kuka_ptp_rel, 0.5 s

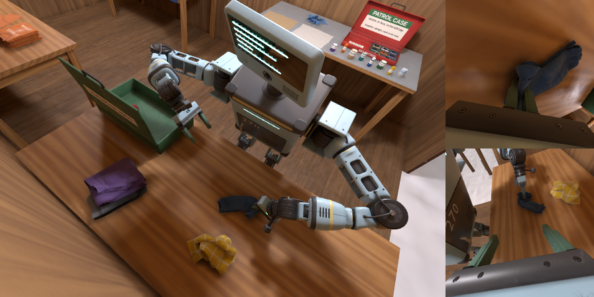R joints 116 82 -79 139 129 -56 -40, 326 -179 249, -1 77 -64, 100 -1 -3, 91. L joints 110 62 -109 127 -92 49 59, 367 175 21, -5 -46 -89, -1 -89 46, 9. Torso joints 406. Base. Camera 785 160 941, -53 -26 -81, -57 81 11

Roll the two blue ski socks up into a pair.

R: PTP_REL {A1 -0.14, A2 -0.01, A3 -0.12, A4 -0.02, A5 -0.09, A6 0.08, A7 -0.10}
L: PTP_REL {A1 4.39, A2 -9.55, A3 -0.01, A4 -0.25, A5 -3.19, A6 13.18, A7 19.58}
L: GRIP(4.3)
